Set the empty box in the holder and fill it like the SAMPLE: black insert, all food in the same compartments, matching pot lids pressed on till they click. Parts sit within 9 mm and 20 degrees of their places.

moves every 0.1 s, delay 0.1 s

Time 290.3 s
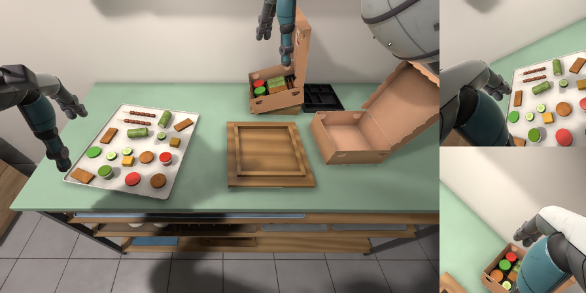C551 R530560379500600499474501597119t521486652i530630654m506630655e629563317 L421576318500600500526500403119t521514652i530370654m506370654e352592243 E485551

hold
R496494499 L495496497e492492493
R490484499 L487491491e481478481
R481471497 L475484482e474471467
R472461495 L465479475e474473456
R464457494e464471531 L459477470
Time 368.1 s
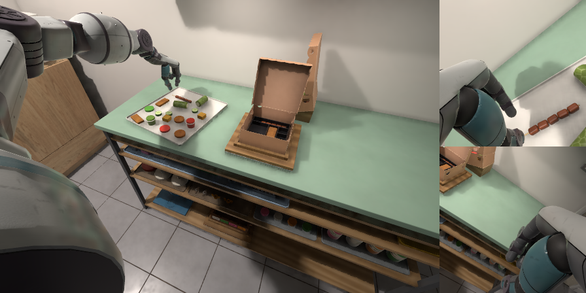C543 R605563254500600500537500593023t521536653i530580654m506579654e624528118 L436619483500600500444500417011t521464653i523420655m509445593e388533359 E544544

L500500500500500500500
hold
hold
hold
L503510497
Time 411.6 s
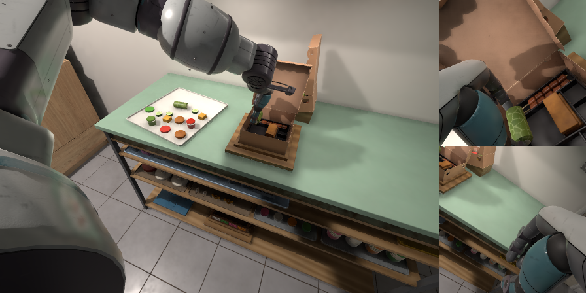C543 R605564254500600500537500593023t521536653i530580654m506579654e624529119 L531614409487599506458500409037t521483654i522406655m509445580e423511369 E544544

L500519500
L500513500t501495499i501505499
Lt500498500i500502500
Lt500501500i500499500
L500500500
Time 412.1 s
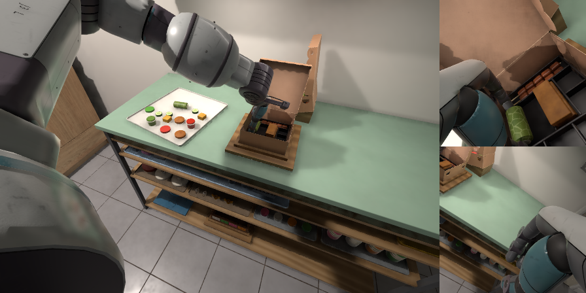C543 R605564254500600500537500593023t521536653i530580654m506579654e624529119 L531622409487599506458500409038t522484653i522405655m509445580e424513369 E544544

Lt500501500i500499500
L500500500i500499500
Lt500503500i500497500
Lt500506500i500491500m500501504
Lt500508500i500489500m500500507
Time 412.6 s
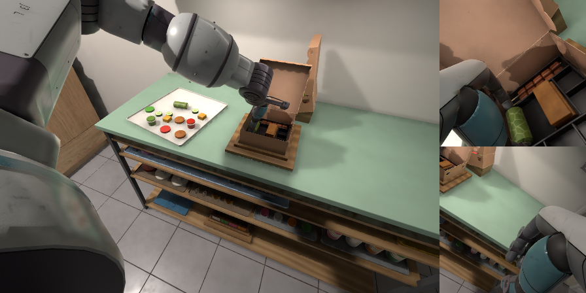C543 R605564254500600500537500593023t521536653i530580654m506579654e624529119 L531622409487599506458500409043t522487653i521402655m509445580e424513369 E544544

Lt500504500i500493500m500500507
Lt500501500i500498500m500500507
Lt500498500m500500506
Lm500500504
hold
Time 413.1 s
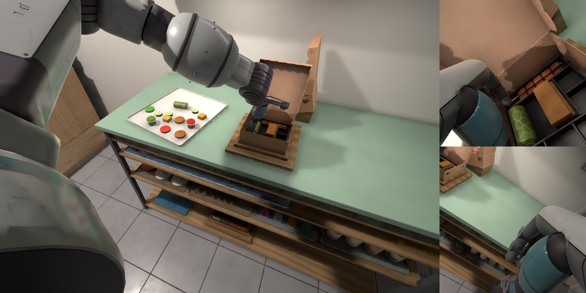C543 R605564254500600500537500593023t521536653i530580654m506579654e624529119 L531622409487599506458500409052t521491653i521393655m509445592e424513369 E544544

hold
L500488500
L499474500
L498458498500502500500e482487493
L493453495500505500500t500503500i500498500e473490491
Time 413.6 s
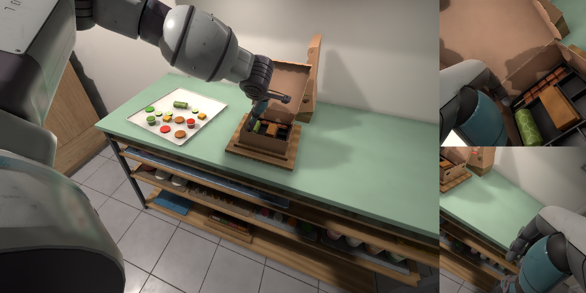C543 R605564254500600500537500593023t521536653i530580654m506579654e624529118 L530613409487599507457501410051t521491654i521393655m509445592e420510368 E544544

L481462489499513499500i500497500e454499487
L468479486498522498500
L457497496498527497500i500499500
L453506511498528497500
L453512523497525498500
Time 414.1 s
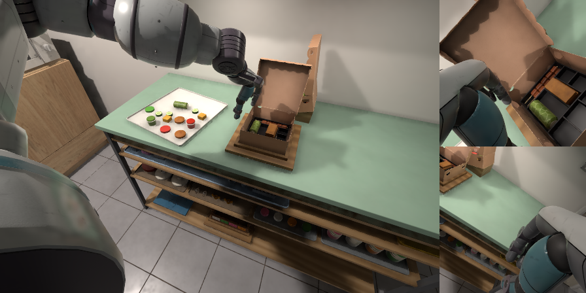C543 R605564254500600500537500593023t521536653i530580654m506579654e624529119 L515603407493599509428501430055t521494654i521390655m509445592e391518359 E544544

L458512530497522498500
L461511534497520498500
L461510536498519498500
L461509538498518498500
L461510539498518499500
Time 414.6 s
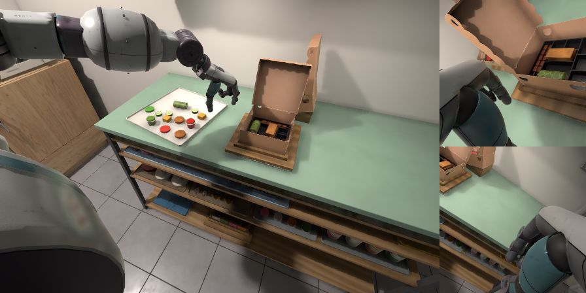C543 R605564254500600500537500593023t521536653i530580654m506579654e624529119 L494608423498600507409501459055t521494654i521390655m509445592e377529352 E544544

L461510540498518499500
L460511540499519500500
L459511539499519500500
L458510539498519500500
L458510539498520500500
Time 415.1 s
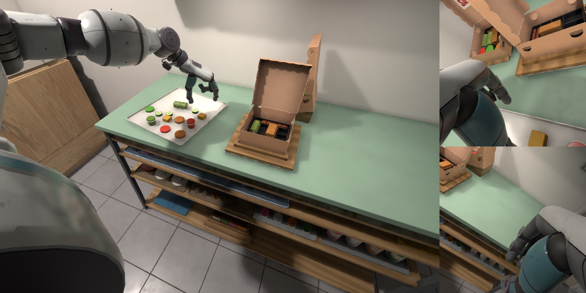C543 R605564254500600500537500593023t521536653i530580654m506579654e624529119 L473614443500600504400501491055t521494654i521390655m509445592e382530356 E544544

L457511538498520500500
L459511536499519501500
L460510532499518501500
L467508526499516501500
L475507518499512502500
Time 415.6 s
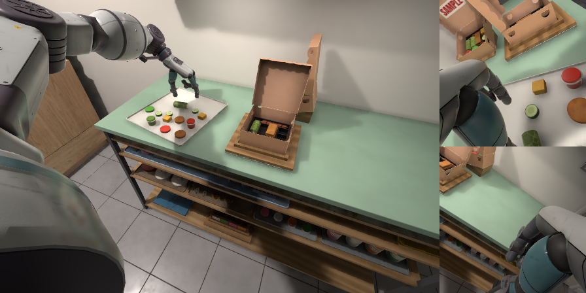C543 R605564254500600500537500593023t521536653i530580654m506579654e624529119 L452618459502600500403502523055t521494654i521390655m509445592e403534366 E544544

L486504511500507502500
L494502504500503502500
hold
hold
hold
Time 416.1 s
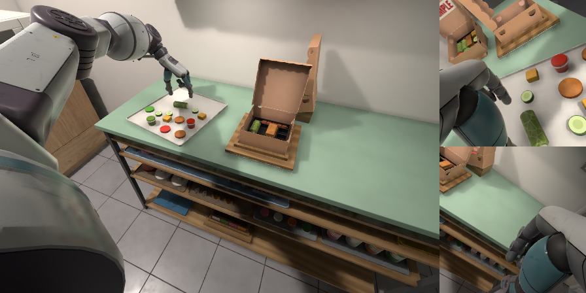C543 R605564254500600500537500593023t521536653i530580654m506579654e624529119 L448620462501600500404501529055t521494654i521390655m509445592e410537369 E544544

L498506495500499501500
L496512490500498502500
L495518490
L498519494
L500517498
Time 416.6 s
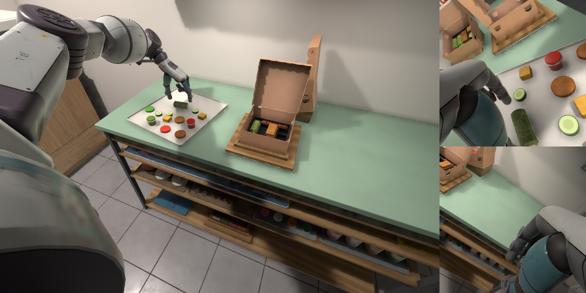C543 R605564254500600500537500593023t521536653i530580654m506579654e624529119 L447626459499600500404499528055t521494654i521390655m509445592e405537368 E544544

L501512500
L501506500
hold
hold
L499500500t500499500i500501500
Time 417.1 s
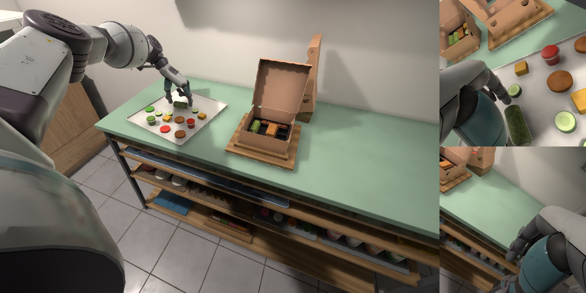C543 R605564254500600500537500593023t521536653i530580654m506579654e624529119 L447629459499600500404499528055t521494654i521390655m509445592e406539368 E544544

Lt500496500i500504500
hold
Lt500496500i500504500
Lt500497500i500504500
Lt500497500i500504500
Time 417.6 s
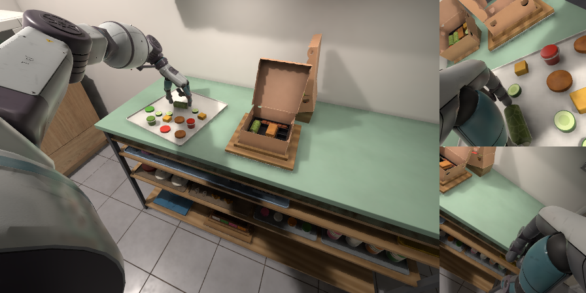C543 R605564254500600500537500593023t521536653i530580654m506579654e624529119 L447629459499600500404499528048t521489654i521396655m509445592e406539368 E544544

Lt500497500i500504500
Lt500496500i500505500
Lt500501500i500499500
Lt500498500i500502500
Lt500494500i501506500m500500496
hold
Lt500493499i500507499m500500496
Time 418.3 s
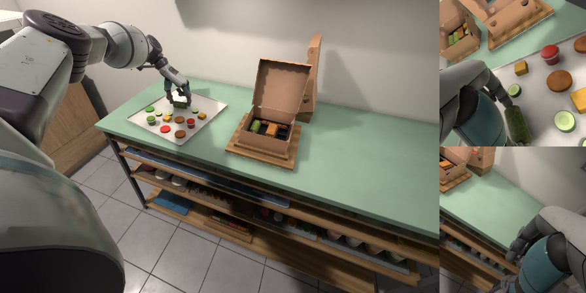C543 R605564254500600500537500593023t521536653i530580654m506579654e624529119 L447629459499600500404499528043t521486654i522400655m509445589e406539368 E544544

Lm500500496
Lm500500496
Li501506500m500500496
hold
Lt501493500i501507500m500500496
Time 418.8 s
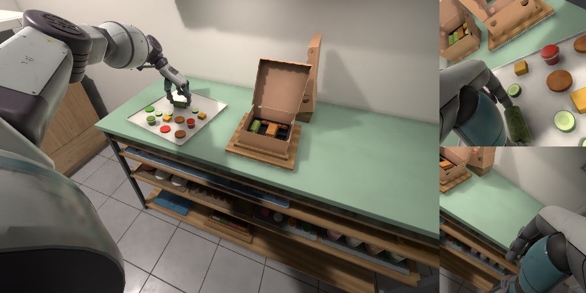C543 R605564254500600500537500593023t521536653i530580654m506579654e624529119 L447629459499600500404499528041t521485653i521401654m509445584e406539368 E544544

L501494500
L501483499
L506470496500497500500
L514460490500493500500
L525459483499489500500
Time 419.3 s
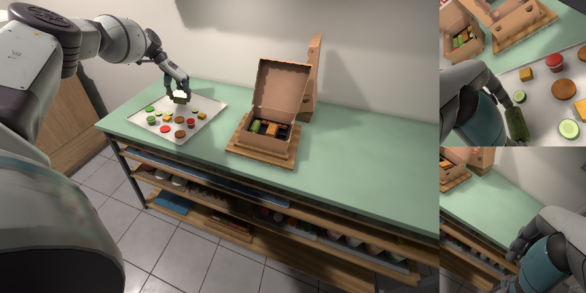C543 R605564254500600500537500593023t521536653i530580654m506579654e624528118 L450619457499600500403499523039t522483653i522402655m509445581e400533365 E544544

L535465477499485500500
L541475473499482500500
L544482470500480500500t500493500i500507500m500499499
L543486467500479499500
L543488465500479499500
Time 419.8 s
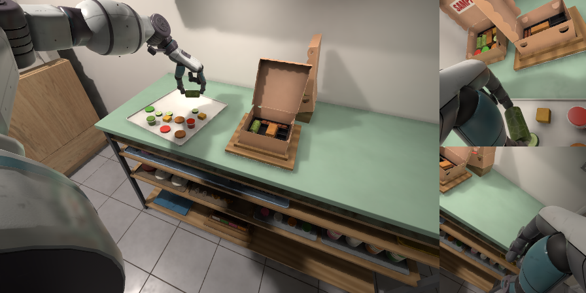C543 R605564254500600500537500593023t521536653i530580654m506579654e624529118 L470606444498600500400498492038t521483653i521403655m509444580e383528356 E544544

L542490464499479499500
L542492463499479499500e486504491
L541493462500479500500e489504493
L541494462500479500500
L542494464500479499500
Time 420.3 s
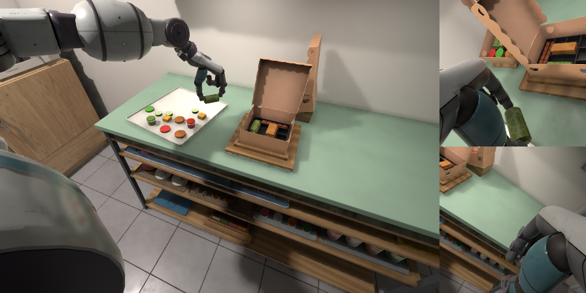C543 R605564254500600500537500593023t521536653i530580654m506579654e624529119 L491602426498600499410498456038t521482653i521404655m509444580e377528352 E544544

L543497466500479499500
L546498469500479500500
L549499472500479500500
L550501476500479500500e546469519
L552503480500479500500e554471520
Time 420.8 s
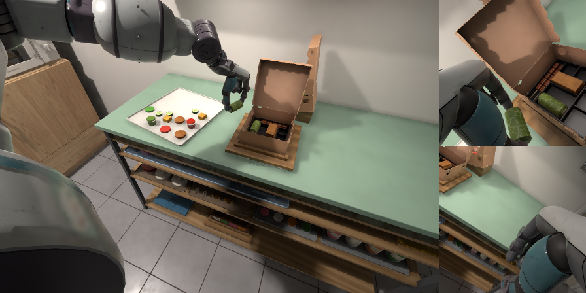C543 R605564254500600500537500593023t521536653i530580654m506579654e624529119 L515601410499600499432499427038t521482653i521404655m509444580e391515358 E544544

L551504484500480500500
L548504488500483500500
L540504493500486500500
L530503496500490500500
L517502498500494500500
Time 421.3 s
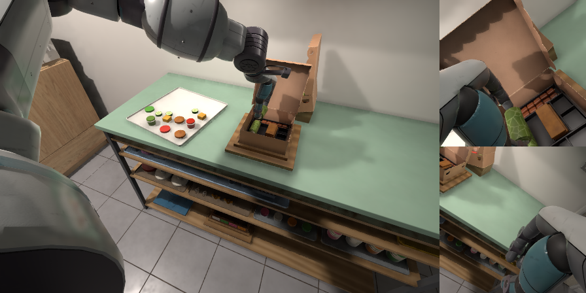C543 R605564254500600500537500593023t521536653i530580654m506579654e624528119 L537603405499600498454498411038t521482653i521404655m509444580e418504366 E544544

L507501500
hold
hold
hold
L499507500501500500500
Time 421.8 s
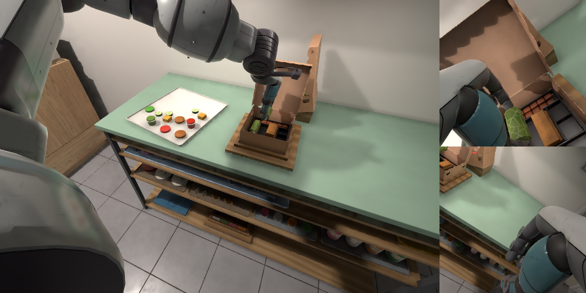C543 R605564254500600500537500593023t521536653i530580654m506579654e624528119 L539603405500600498456498410038t521482653i521404655m509444580e421503366 E544544

L499517501
L498528502501499499500
L499534503
L499533502
L499527501
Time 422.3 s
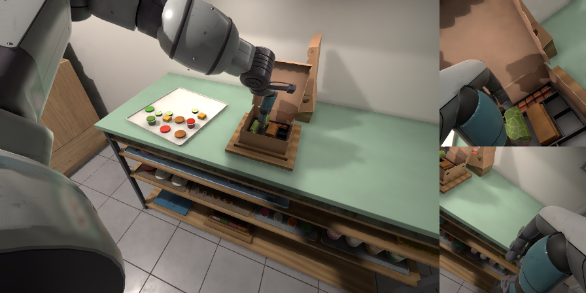C543 R605564254500600500537500593023t521536653i530580654m506579654e624528118 L539616405500600499457499410038t521482653i521404655m509444580e424508368 E544544

L500519500
L500513500t500496499i501505499
Lt500499500i500502500
L500502500t500501500i500499500
hold
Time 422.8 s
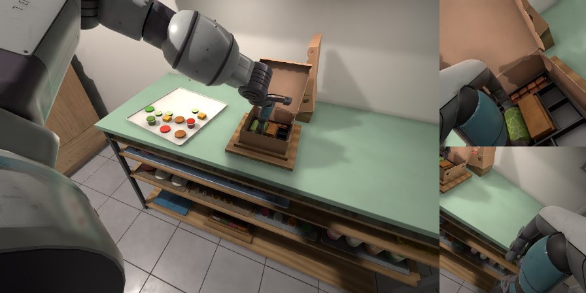C543 R605564254500600500537500593023t521536653i530580654m506579654e624528119 L539622405501600499456500410039t521484653i521403655m509444580e425511369 E544544

Li500499500
Lt500501500i500499500
Lt500503500i500497500
Lt500507500i500492500m500501504
Lt500508500i500491500m500501508
Lt500505500i500495500m500501509
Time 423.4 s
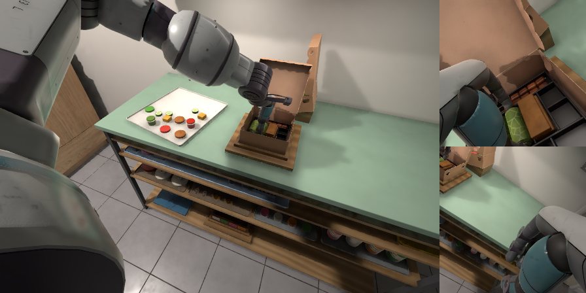C543 R605564254500600500537500593023t521536653i530580654m506579654e624529119 L539622405501600499456500410048t521489653i521396655m509445582e425511369 E544544

Lt500501500m500500507
Lm500500505
Lt500499500
Lm500500502
hold
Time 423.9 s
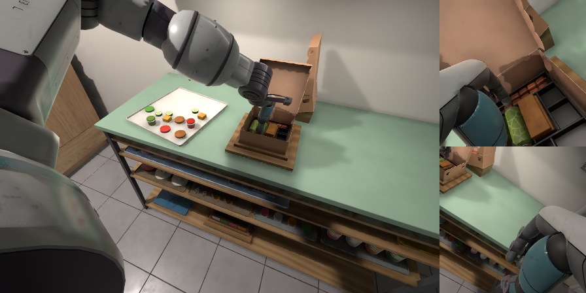C543 R605564254500600500537500593023t521536653i530580654m506579654e624529119 L539622405501600499456500410051t521491653i521393655m509446592e425511369 E544544

hold
L500489500e496499499
L499476500
L498460499
L493454498t500499500
L478463496501501501500t500496500i500503500
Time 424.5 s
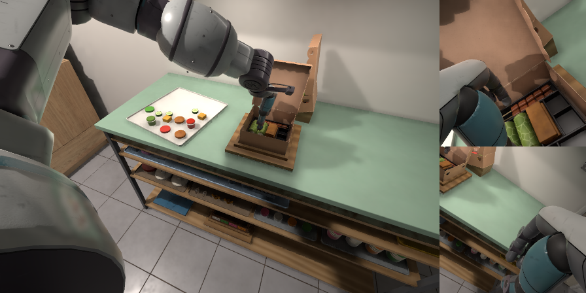C543 R605564254500600500537500593023t521536653i530580654m506579654e624529119 L538609405501600500457500410051t521491653i521393655m509446593e420507367 E544544

L461480495502502502500t500492500i500507500
L449499499503502502500t500490500i500509500
L447509506503502502500t500489500i500510500
L450515516503502502500t500490500i501510500
L454515525503503502500t501499500i501503500e459530487
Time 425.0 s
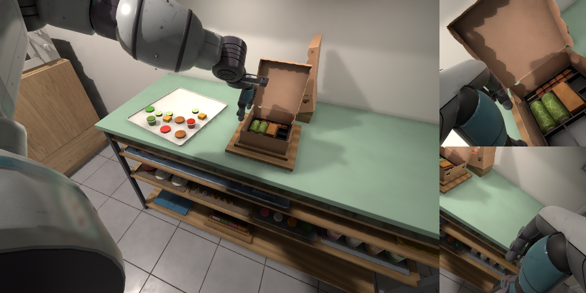C543 R605564254500600500537500593023t521536653i530580654m506579654e624529118 L515606407498600505454504412031t521477654i521406655m509446593e396513360 E544544

L458515531503503502500t501495499i501507499m500500496
L459515534503502502500t500500499i500503500m500500501
L460513536503502501500t500501500i500501500m500500501
L459513535504502501500t500498500i501504500m500500501
L458514533504502501500t500500501i500501500m500500501
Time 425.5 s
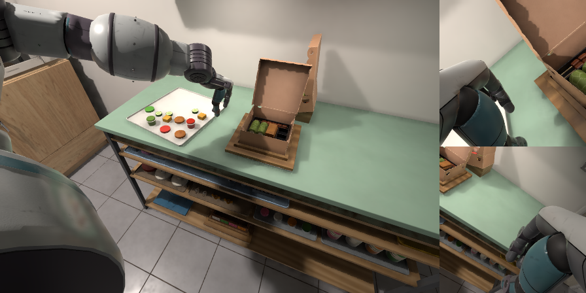C543 R605564254500600500537500593023t521536653i530580654m506579654e624529118 L493613424496599511449507414027t522476653i522410655m509446592e380526353 E544544

L457514530504502501500t500499500i500501500
L459513527503502501500t499499500i499498500
L463511523503501501500
L471509516502501501500
L480506511
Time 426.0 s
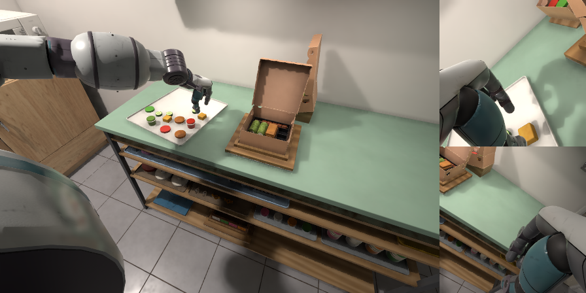C543 R605564254500600500537500593023t521536653i530580654m506579654e624529118 L473619437494599516447510416026t521474653i522410655m509446593e369538346 E544544

L490503505501500500500
L496501502
hold
hold
hold
L506508500500502501500
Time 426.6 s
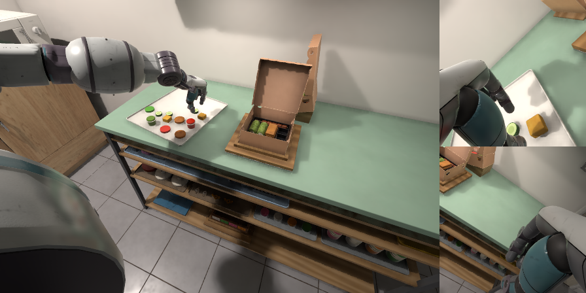C543 R605564254500600500537500593023t521536653i530580654m506579654e624529119 L471620439494598516447511416026t521474653i522410655m509446593e367540345 E544544

L511516500500503501500
L512522500
L509524499500501500500
L504520499
L501514500
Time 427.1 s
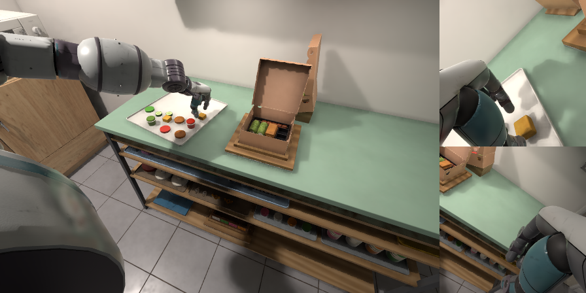C543 R605564254500600500537500593023t521536653i530580654m506579654e624528119 L475629438494598516444510418026t521474653i522410655m509446593e374533350 E544544

L499507500
hold
Lt501500500
Lt501497500i501504500
Lt501496500i501505500
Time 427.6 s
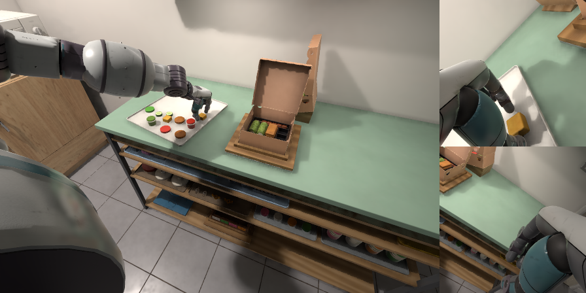C543 R605564254500600500537500593023t521536653i530580654m506579654e624529119 L475631438494599516444510418025t520473653i522410655m509446593e375532351 E544544

Li501505500
Lt501496500i500505500
Lt501496500i500505500
Lt501496500i500505500
Lt501495500i501505500
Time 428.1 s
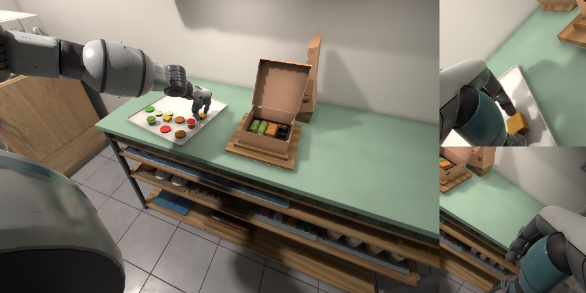C543 R605564254500600500537500593023t521536653i530580654m506579654e624529119 L475631438494599516444510418018t520471653i523419655m509446593e375532351 E544544

Lt501495500i501505500
Lt501499500i500502500
Lt501495499i500504498m500500498
Lt502493499i501506498m500501496
hold
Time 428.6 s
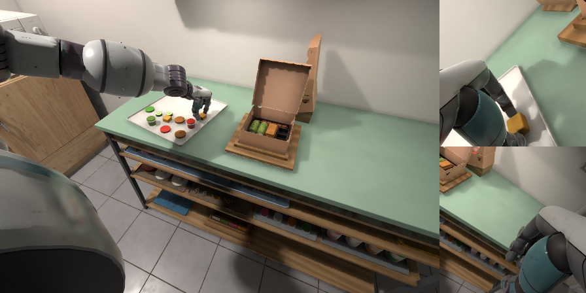C543 R605564254500600500537500593023t521536653i530580654m506579654e624529119 L475631438494599516444510418015t520470653i523422654m509446592e375532351 E544544

Lt502492499i501505499m500500496
Lm500500496
Lm500500496
Li500505499m500500496
hold
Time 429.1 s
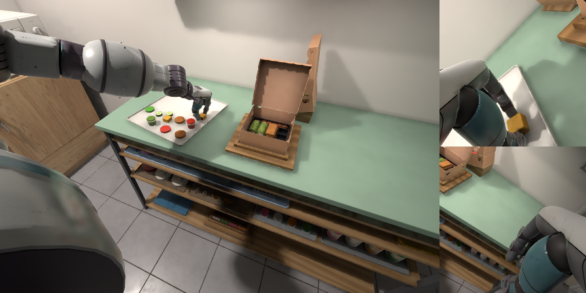C543 R605564254500600500537500593023t521536653i530580654m506579654e624529119 L475631438494599516444510418013t521468653i524423654m509446586e375532351 E544544

L500501501m500500496
L500491501
L502478500
L511462495t501493499i501506499m500499498e492504495
L522455488500499500500t501494499i501505499m500498499
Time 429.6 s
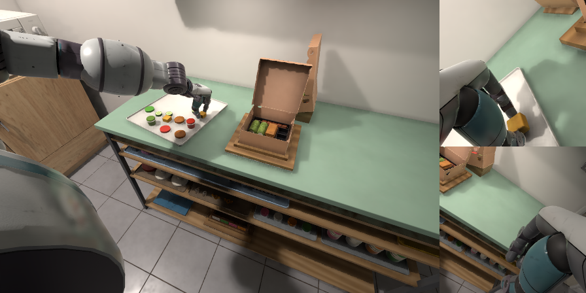C544 R605564254500600500537500593023t521536653i530580654m506579654e624528118 L476625438494598516444510418012t521467653i524423655m509446581e373534349 E544544

L535459482500498500500t500495499m500499500
L543468478500497501500t500496499i500504499m500500502
L548477474500497501500t500497499i500503499m500500503
L548482471500497501500t500496499i500504499m500500503
L546486467500497501500t501495499
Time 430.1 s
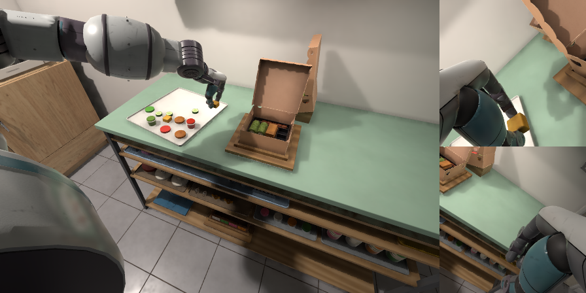C543 R605564254500600500537500593023t521536653i530580654m506579654e624528119 L495608428493598516448511416013t521467653i523423655m509445582e384521355 E544544

L545487465499497500500t501494499i501506499m499500500
L546490464499496500500t501493499m500500498e542475515
L547492465500496500500i501507499
L549495468500497501500i501507498m500500498
L552496473500497501500
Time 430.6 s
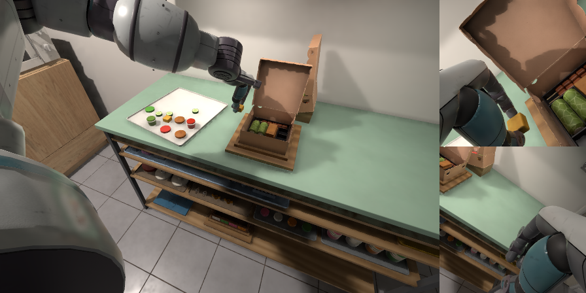C543 R605564254500600500537500593023t521536653i530580654m506579654e624528119 L519603410492598516453511412012t521467653i524423655m509445582e406508363 E544544

L555498479499497501500
L556501484500497500500
L554503491500497500500
L549504496500497500500
L538503500
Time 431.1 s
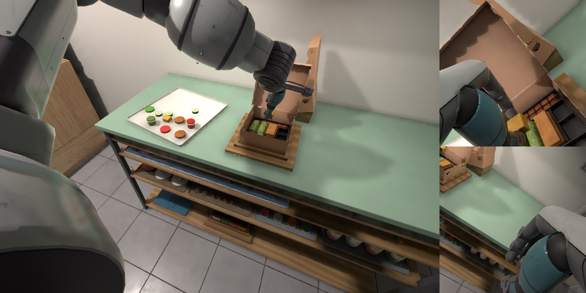C543 R605564254500600500537500593023t521536653i530580654m506579654e624528119 L546603402490598515458509410012t521467653i524424655m509445581e438500367 E544544

L526503501
L513502501
Lt500494499i500503499
Lt500496499i500502499m500500501
Lm500500503
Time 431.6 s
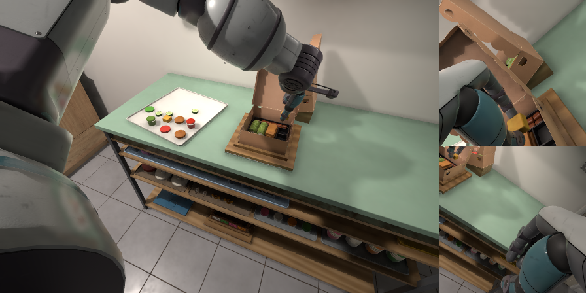C543 R605564254500600500537500593023t521536653i530580654m506579654e624529119 L556605402490598514459509409012t521467653i524424655m509445581e446500368 E544544

Lt501496499
L501506500i501504499m500500503
L503517501500499499500
L505528501e512516505
L506536502e513524507
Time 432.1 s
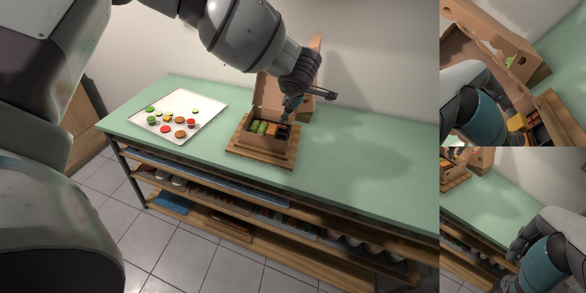C543 R605564254500600500537500593023t521536653i530580654m506579654e624529119 L557609402491599514459510409012t521467653i524423655m509445585e449503369 E544544

L505533502e508529508
L502525501e501526507
L500513500t500498500i500502500e498516504
L500505500t500499500i500501500e498508502
L500501499t500501500i500499500
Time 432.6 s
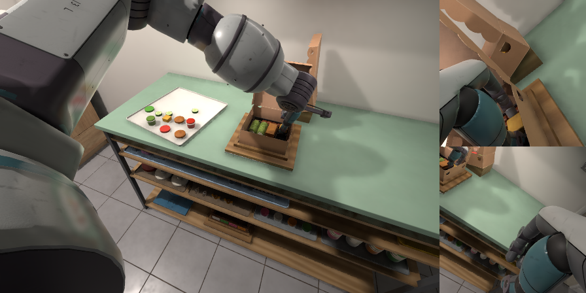C543 R605564254500600500537500593023t521536653i530580654m506579654e624528118 L558621402491599514460510409013t521467653i524422655m509445585e450512371 E544544

hold
Lt500501500i500499500
Lt500501500i500499500
Lt500505500i499495500
Lt501506500i499492500m500500503
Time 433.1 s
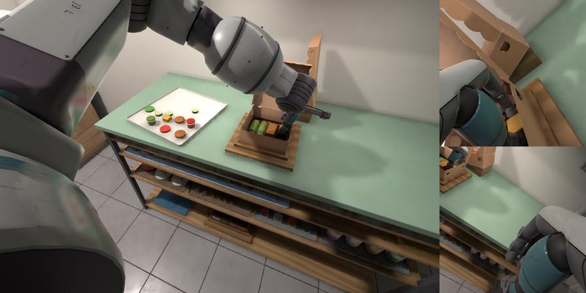C543 R605564254500600500537500593023t521536653i530580654m506579654e624528119 L558621402491599514460510409016t521469653i524420655m509445585e450513371 E544544

Lt501503500
Lt501500500m500500503
Lt500498500m500500503
Lt500498500
Lm500500503
hold
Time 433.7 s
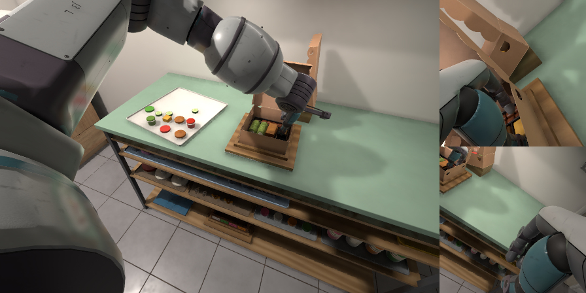C543 R605564254500600500537500593023t521536653i530580654m506579654e624528119 L558621402491599514460510409022t522472653i523412655m509445592e450513371 E544544

Lm500500502
hold
Lm500500501
L500498500
L500488500
L500475500
L497459500
L490451499499499499500t499501500i499499500
